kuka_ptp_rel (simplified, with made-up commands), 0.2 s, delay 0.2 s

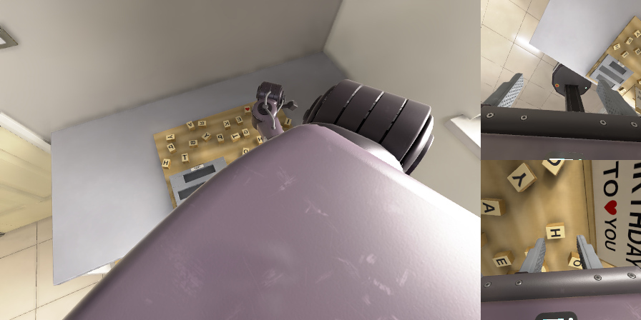R joints -10 0 32 106 35 -99 57, 312 -449 89, 0 0 -100, -83 56 0, 46. L joints 144 14 -140 74 -81 57 130, 545 191 542, 0 0 -100, 0 -100 0, 110. Torso joints 869. Base. Head -50 64. Camera 95 -49 759, 28 -34 -90, -77 -64 0

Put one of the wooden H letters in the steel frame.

R: PTP_REL {A1 0.59, A2 -0.13, A3 0.23, A4 -1.00, A5 -0.09, A6 0.66, A7 -0.25}
L: PTP_REL {A1 -0.02, A2 -0.05, A3 -0.03, A4 -0.07, A5 0.00, A6 0.03, A7 -0.03}
